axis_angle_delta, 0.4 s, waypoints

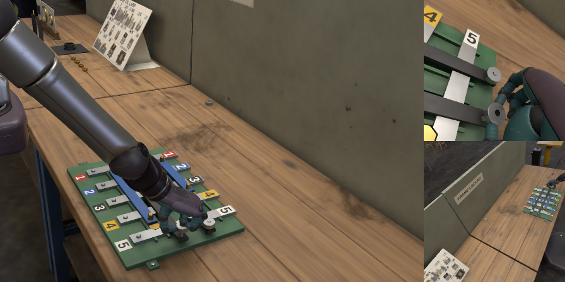R 395 -365 45, 1 0 -100, 97 -26 1, 13, tips 16 27 107, 17 66 109, 6 45 63, -10 43 56, -22 42 51. Base. Camera -12 -1109 702, 48 75 -45, 86 -51 5

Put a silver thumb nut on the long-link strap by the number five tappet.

position: 0.0 0.0 -0.9; rotation: -0.01 0.10 0.99 0.6; gripper: 0.0; thumb: -0.1 0.5 -0.2; index: 0.1 -0.8 -0.3; middle: 0.0 0.0 0.0; ring: 0.0 0.0 0.0; little: 0.1 -0.1 0.1
base: 0.0 0.0 0.0
